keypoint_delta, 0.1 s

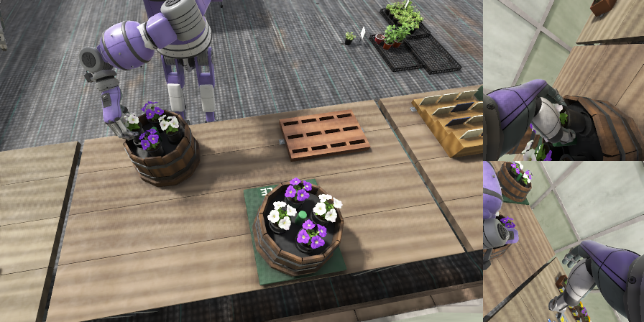R -594 333 567, -34 93 -16, 43 0 -90, 77, tips 15 1 124, 21 93 125, 4 92 125, -13 93 122. L -387 639 516, 38 93 -3, 8 0 100, 48, tips 15 -14 125, 21 -76 125, 3 -78 126, -13 -73 121. Base. Camera 838, -2 86 51, 100 3 0

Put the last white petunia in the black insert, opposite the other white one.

R500500500499501504502501496t500499500i500501500m500500500r500500500 L500507501499500485502500515t500492499i500503500m500503499r500502499 B500500500
